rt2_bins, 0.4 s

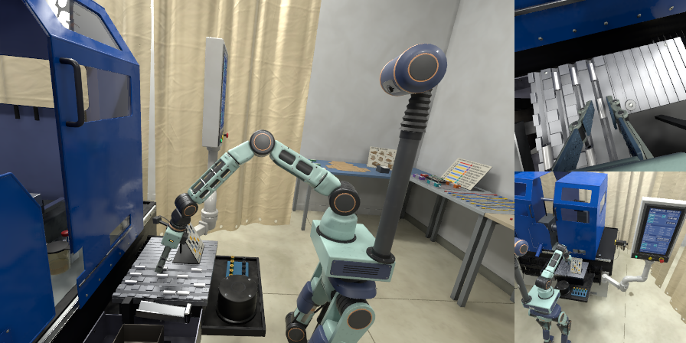R 694 24 872, 34 -5 -94, 6 -100 7, 30. Base. Camera 375 886 1514, -2 -96 -26, -100 0 9

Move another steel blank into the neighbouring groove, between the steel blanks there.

0 129 128 126 128 128 126 255 128 128 128
